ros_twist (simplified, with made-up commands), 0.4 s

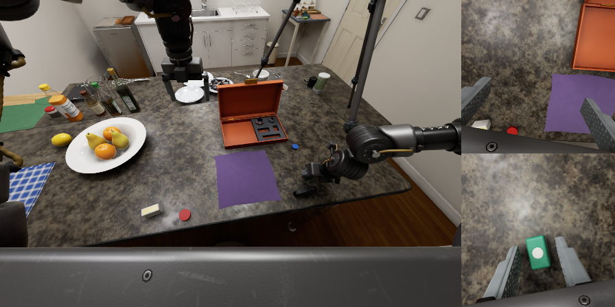R 434 -337 31, 37 -1 -93, -2 -100 0, 42. L 599 140 282, 0 0 -100, 0 -100 0, 110. Base. Head 0 54. Camera 123 -1 603, 59 0 -81, 0 -100 0

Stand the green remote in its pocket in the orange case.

right_twist: {linear: {x: -0.001, y: -0.001, z: -0.001}, angular: {x: 0.00, y: 0.00, z: 0.00}}
right_gripper: {position: 0.000}
left_twist: {linear: {x: 0.000, y: 0.000, z: 0.000}, angular: {x: 0.00, y: 0.00, z: 0.00}}
left_gripper: {position: 0.110}
cmd_vel: {linear: {x: 0.000, y: 0.000}, angular: {z: 0.000}}
head: {pan: 0.00, tilt: 0.00}
